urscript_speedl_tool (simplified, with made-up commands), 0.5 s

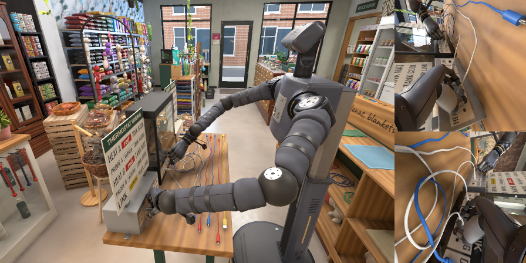R -149 602 924, -70 71 7, -11 -1 -99, 1, tips 20 35 105, 19 57 107, 6 45 63, -10 43 56, -22 42 51. L -187 599 578, -66 75 8, -12 0 -99, 1, tips 20 -35 106, 19 -57 108, 6 -45 63, -10 -43 56, -22 -42 51. Base. Camera 1526, 0 41 91, 100 0 0

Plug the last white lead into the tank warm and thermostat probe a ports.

right: speedl(in_tool([0.000, 0.000, 0.000, 0.00, 0.00, 0.00]), a=5)
right: rq_move(255)
right: set_thumb([0.000, 0.000, 0.000])
right: set_index([0.000, 0.000, 0.000])
right: set_middle([0.000, 0.000, 0.000])
right: set_ring([0.000, 0.000, 0.000])
right: set_little([0.000, 0.000, 0.000])
left: speedl(in_tool([-0.008, 0.001, 0.004, 0.00, -0.11, 0.00]), a=5)
left: rq_move(255)
left: set_thumb([0.000, 0.000, 0.000])
left: set_index([0.000, 0.000, 0.000])
left: set_middle([0.000, 0.000, 0.000])
left: set_ring([0.000, 0.000, 0.000])
left: set_little([0.000, 0.000, 0.000])
set_base([0.000, 0.000, 0.000])
